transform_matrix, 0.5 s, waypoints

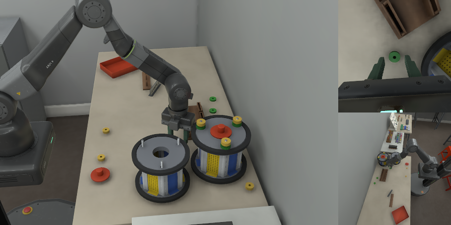R 638 22 34, 0 0 -100, 89 -46 0, 46. Base. Camera 545 -994 903, 5 81 -59, 100 -7 -2
matrix: 0.458 0.889 0.002 0.638 0.889 -0.458 0.003 0.022 0.004 0.001 -1.000 0.034; gripper: 0.046
base: 0.000 0.000 0.000

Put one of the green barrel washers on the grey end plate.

matrix: 0.458 0.889 0.002 0.637 0.889 -0.458 0.003 0.021 0.003 0.000 -1.000 0.017
base: 0.000 0.000 -0.001
